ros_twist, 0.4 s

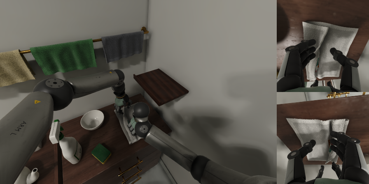R 503 -64 71, 20 2 -98, -35 94 -5, 40, tips 0 -30 145, 23 28 147, 0 28 147, -23 28 147. L 668 13 74, 10 -8 -99, 35 -93 11, 40, tips 0 30 145, 23 -28 146, 0 -28 147, -23 -28 146. Base. Head -8 42. Camera 139 -13 706, 73 -10 -67, -14 -99 0

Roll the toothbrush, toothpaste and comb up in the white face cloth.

right_twist: {linear: {x: 0.021, y: 0.000, z: 0.030}, angular: {x: -0.09, y: -0.12, z: 0.00}}
right_gripper: {position: 0.041}
right_thumb: {thumb_x: 0.000, thumb_y: 0.000, thumb_z: 0.000}
right_index: {index_x: 0.000, index_y: 0.000, index_z: 0.000}
right_middle: {middle_x: 0.000, middle_y: 0.000, middle_z: 0.000}
right_ring: {ring_x: 0.000, ring_y: 0.000, ring_z: 0.000}
left_twist: {linear: {x: -0.004, y: 0.021, z: 0.033}, angular: {x: -0.11, y: -0.04, z: 0.00}}
left_gripper: {position: 0.040}
left_thumb: {thumb_x: 0.000, thumb_y: 0.000, thumb_z: 0.000}
left_index: {index_x: 0.000, index_y: 0.000, index_z: 0.000}
left_middle: {middle_x: 0.000, middle_y: 0.000, middle_z: 0.000}
left_ring: {ring_x: 0.000, ring_y: 0.000, ring_z: 0.000}
cmd_vel: {linear: {x: 0.000, y: 0.000}, angular: {z: 0.000}}
head: {pan: 0.00, tilt: 0.00}
